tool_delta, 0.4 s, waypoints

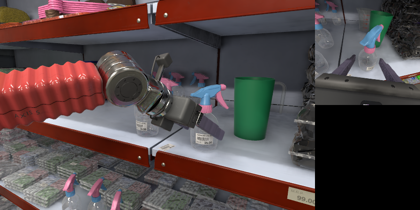R 112 173 515, 63 52 57, 66 1 -75, 93. Camera 227, 0 21 98, 100 1 0

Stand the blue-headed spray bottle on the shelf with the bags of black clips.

R501501434501499500500
